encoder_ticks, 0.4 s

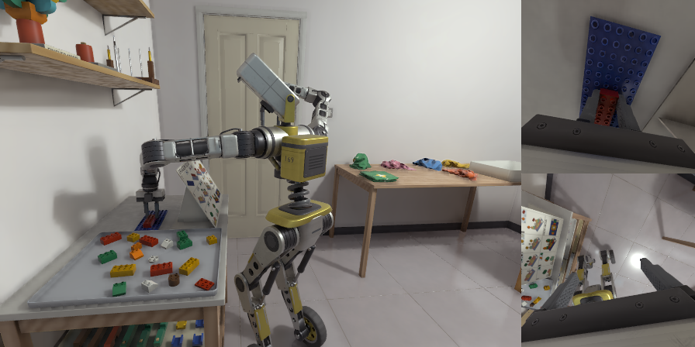R joints 148 46 -112 104 -47 103 -125, 341 -207 428, 0 0 -100, 0 -100 0, 110. L joints 81 66 -105 81 -92 70 -16, 430 443 26, -5 5 -100, -54 -84 -1, 30. Torso joints 382. Base. Camera -688 777 503, 72 -64 -25, -66 -75 1
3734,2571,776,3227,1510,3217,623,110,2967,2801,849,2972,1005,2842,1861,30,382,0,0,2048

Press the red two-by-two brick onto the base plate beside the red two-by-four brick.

3736,2569,777,3222,1512,3221,622,110,2972,2808,851,2985,1000,2849,1868,44,381,0,0,2048
